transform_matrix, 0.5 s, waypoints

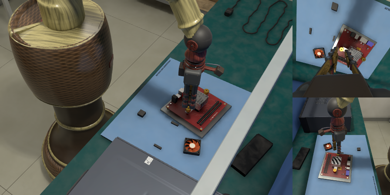R 543 -204 118, 1 -1 -100, 6 100 -1, 25. Camera 521 -964 997, -11 64 -76, 99 17 0
matrix: -0.998 0.060 0.010 0.543 0.060 0.998 -0.007 -0.204 -0.010 -0.006 -1.000 0.118; gripper: 0.025

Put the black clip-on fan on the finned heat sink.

matrix: -0.802 -0.597 0.004 0.556 -0.597 0.802 -0.002 -0.260 -0.002 -0.003 -1.000 0.133; gripper: 0.070
